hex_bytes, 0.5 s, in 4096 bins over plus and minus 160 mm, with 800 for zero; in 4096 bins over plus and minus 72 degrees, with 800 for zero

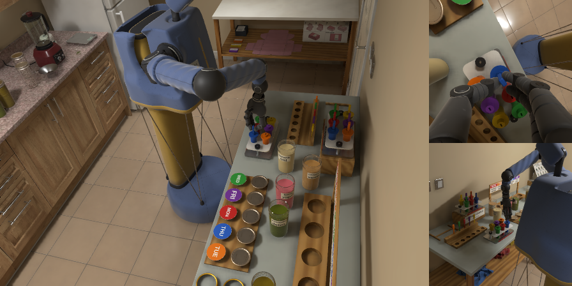R 70 1239 1439, -13 99 4, -64 -11 76, 5, tips 0 -11 176, 15 11 178, -15 23 178. Base. Camera 1397, -8 68 73, 99 11 0

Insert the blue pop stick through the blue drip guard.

8008008007FF8017F1E908007738238008B983480083C7FF800800800
